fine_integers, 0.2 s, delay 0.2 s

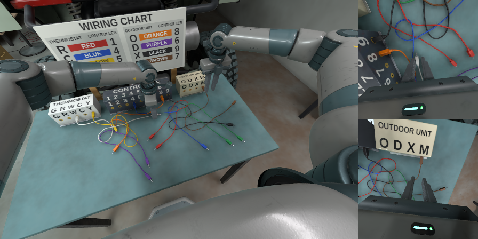R 618 -354 97, 0 0 -100, 0 -100 0, 26. L 608 -53 18, 0 1 -100, -99 14 1, 21. Base. Camera 125 -25 633, 55 -18 -82, -32 -95 0
61774,-35366,9691,31404,-24,41,2564,60788,-5295,1759,-20598,23718,121,2110,0,0,0

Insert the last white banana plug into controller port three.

61729,-35373,9681,31414,-22,12,2564,60807,-5292,1699,-20570,23683,22,10,26,-4,4
